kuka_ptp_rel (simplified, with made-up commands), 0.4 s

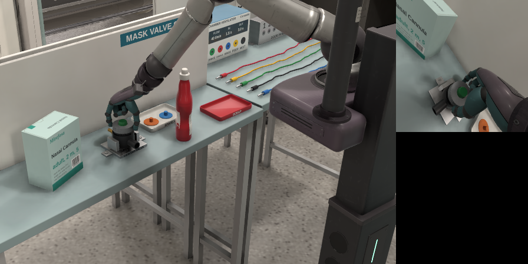R joints -57 64 -25 87 -67 -16 85, 518 403 973, -1 0 -100, 77 64 0, 44, tips 14 7 124, 15 88 125, 6 45 62, -10 43 55, -22 42 51. Torso joints 888. Base. Camera -786 1077 1784, 70 -51 -50, -58 -82 3

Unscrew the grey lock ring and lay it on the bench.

PTP_REL {A1 -0.10, A2 3.02, A3 10.04, A4 -12.44, A5 20.57, A6 41.50, A7 16.06}
GRIP(43.9)
SET_thumb({thumb_x 0.9, thumb_y -1.2, thumb_z 0.0})
SET_index({index_x -0.1, index_y -1.0, index_z 0.0})
SET_middle({middle_x 0.0, middle_y -2.2, middle_z 7.5})
SET_ring({ring_x 0.2, ring_y -2.9, ring_z 7.9})
SET_little({little_x 0.5, little_y -2.3, little_z 6.7})
